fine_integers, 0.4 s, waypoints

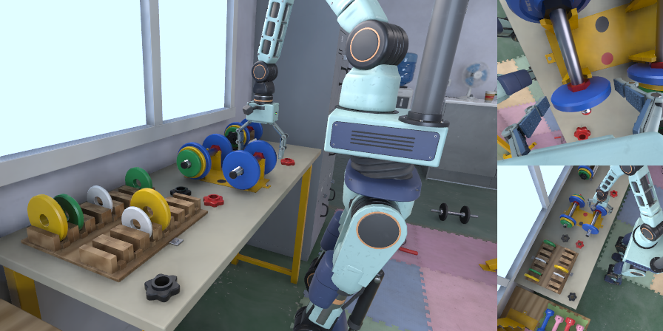R 352 -168 73, 0 -3 -100, 100 -4 0, 138. Base. Camera 25 828 377, 33 -89 -31, -93 -36 5
35183,-16798,7345,22498,21680,-342,13796,0,0,0

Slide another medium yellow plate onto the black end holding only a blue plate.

36161,-12147,12839,22521,21715,-270,13100,-10,0,0
